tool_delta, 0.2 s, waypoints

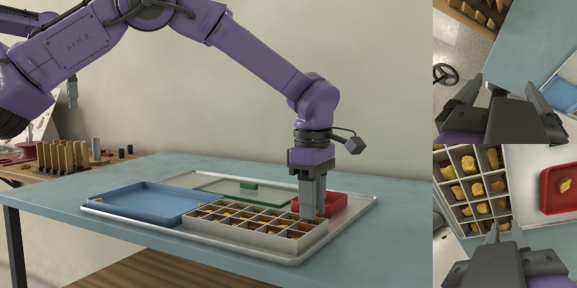R 170 273 821, 0 100 0, 60 1 80, 29. L -454 97 1299, 0 100 0, 95 0 -33, 94. Base. Camera 327, -1 17 99, 100 3 0

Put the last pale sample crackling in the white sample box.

R500501502500500500498 L500500500 B500500500
